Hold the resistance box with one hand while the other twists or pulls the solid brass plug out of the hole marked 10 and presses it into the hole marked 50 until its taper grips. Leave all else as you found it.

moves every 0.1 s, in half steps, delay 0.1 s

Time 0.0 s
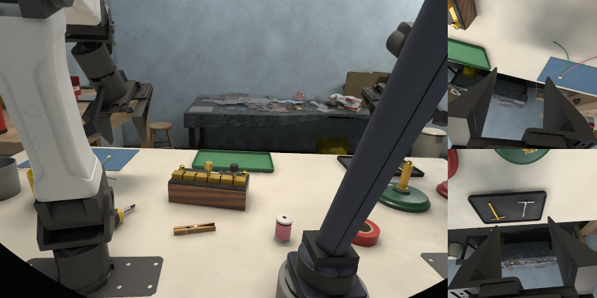C520 R600544396498592539400501492075 L446546387514586549401512507075

hold
R489488496497502505500 L504492499498504501500
R471472491491506511500 L509478495498512504500
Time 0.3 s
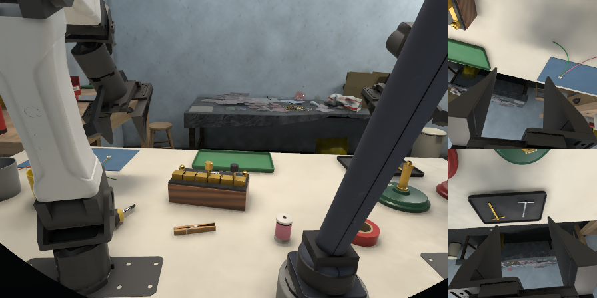C520 R600544396497592539400501492075 L447546387514586549401512507075

R442456482486512517500 L522462489497522505500
R408448473481516524500 L541452483497532508500
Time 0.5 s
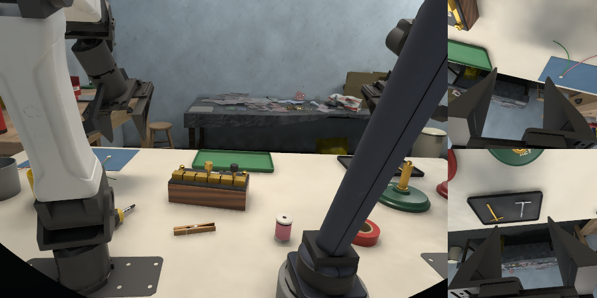C520 R597542395495593536400497494075 L447544386515587548401512511075

R383452466481516527500 L554450474497536508500
R368462463480516525460 L563454469495538510460
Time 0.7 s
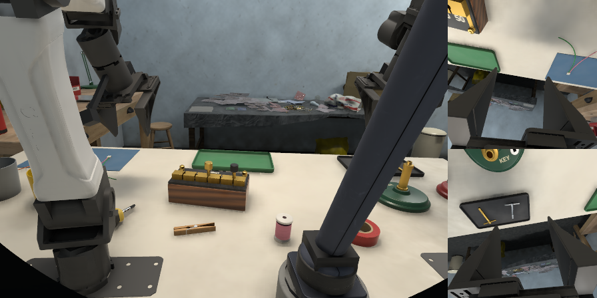C520 R589537392490594532401489499075 L451540384518588545403510520075

R361474462481516524460 L568464465495536510460
R360484460481514524460 L572474464495534510460
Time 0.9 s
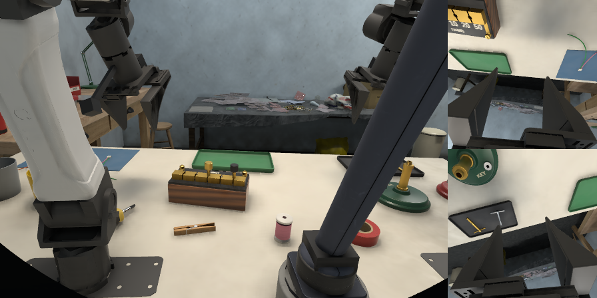C520 R577534389484595527402482504057 L457536382521589541405508531062

R360492460483514523460 L575484462497534508482
R361496459481514521472 L576490463497534508500
